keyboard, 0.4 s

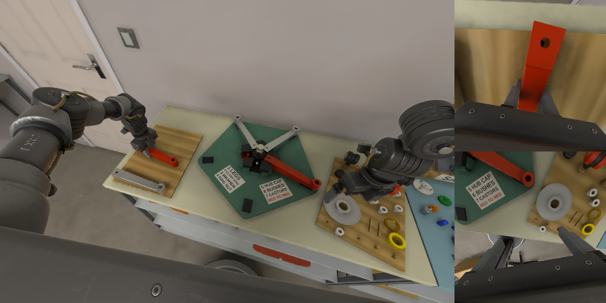R 363 507 220, 0 100 0, 99 0 10, 110. L -373 688 532, 0 100 0, 46 0 89, 34. Base. Head 9 52. Camera 711, 0 79 62, 100 0 0

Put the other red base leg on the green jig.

L> d77 r27 s8 e30 x12
